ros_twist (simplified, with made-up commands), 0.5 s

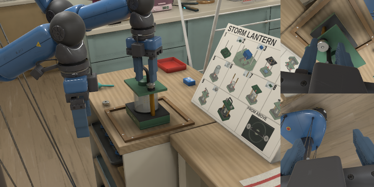R 312 -334 160, 1 0 -100, 0 -100 0, 94. L 490 -112 170, 0 0 -100, -82 57 0, 36. Base. Camera 404 -1068 539, 6 91 -40, 99 -10 -8

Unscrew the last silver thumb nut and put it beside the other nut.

right_twist: {linear: {x: 0.000, y: 0.000, z: 0.000}, angular: {x: 0.00, y: 0.00, z: 0.00}}
right_gripper: {position: 0.094}
left_twist: {linear: {x: 0.013, y: -0.004, z: -0.002}, angular: {x: -0.01, y: 0.00, z: -0.05}}
left_gripper: {position: 0.036}
cmd_vel: {linear: {x: 0.000, y: 0.000}, angular: {z: 0.000}}
